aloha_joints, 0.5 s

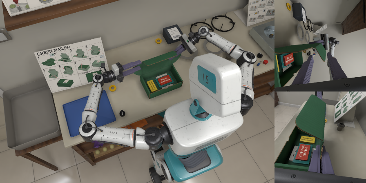R joints 84 45 -78 77 -47 70 -66, 543 -95 163, -2 82 -58, 100 3 0, 3. L joints 87 65 -91 93 -7 55 3, 506 139 244, 13 -99 -11, 5 -10 99, 43. Torso joints 333. Base. Camera -202 395 1280, 46 -16 -87, -36 -93 -2
[1.525, 1.138, -1.588, 1.622, -0.115, 0.951, 0.046, 0.34, 1.469, 0.777, -1.360, 1.339, -0.822, 1.228, -1.158, 0.02, 0.333, 0.000, 0.000, 0.000]

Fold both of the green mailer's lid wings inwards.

[1.645, 0.954, -1.536, 1.264, -0.378, 1.297, -0.454, 0.41, 1.471, 0.776, -1.360, 1.337, -0.822, 1.230, -1.157, 0.00, 0.333, 0.000, 0.000, 0.000]
